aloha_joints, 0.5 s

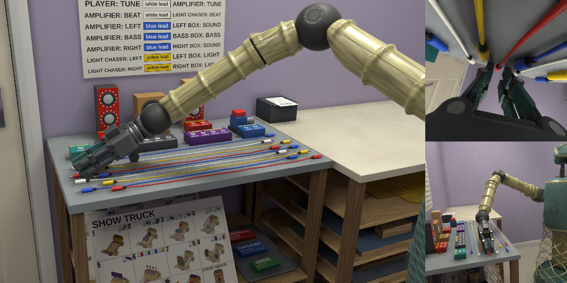R joints 118 15 31 77 57 -23 66, 1001 17 31, 47 74 -48, -84 54 0, 20. Torso joints 525. Base. Camera 131 739 503, 51 -79 -34, -83 -55 3
[2.055, 0.270, 0.534, 1.349, 0.990, -0.409, 1.149, 0.18, 0.525, 0.000, 0.000, 0.000]

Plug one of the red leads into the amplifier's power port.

[2.054, 0.270, 0.534, 1.347, 0.990, -0.410, 1.150, 0.00, 0.525, 0.000, 0.000, 0.000]
